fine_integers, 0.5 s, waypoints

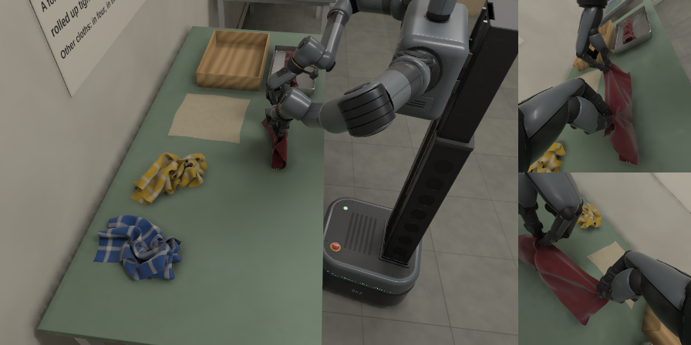R 479 40 117, 0 1 -100, 87 49 1, 0, tips 16 41 124, 24 49 124, 6 50 125, -14 43 56. L 424 180 113, 1 0 -100, -69 72 -1, 0, tips 17 -38 124, 24 -52 125, 6 -48 125, -14 -42 56. Base. Camera 164 1127 963, 23 -64 -73, -94 -34 1
47865,3991,11665,15892,27091,125,0,1634,4103,12435,2364,4885,12376,560,4985,12548,-1354,4260,5616,42401,18038,11313,-11706,29074,-112,0,1661,-3826,12383,2390,-5192,12487,560,-4821,12513,-1352,-4246,5637,0,0,0

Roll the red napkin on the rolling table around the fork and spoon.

50020,4700,11915,15907,27084,126,39,2038,6740,11300,2290,3898,11928,560,3697,11833,-1341,4245,5645,44662,18815,11692,-12085,28947,-116,0,1955,-6302,11368,2280,-3887,11957,560,-3623,11820,-1329,-4166,5682,-6,0,-2
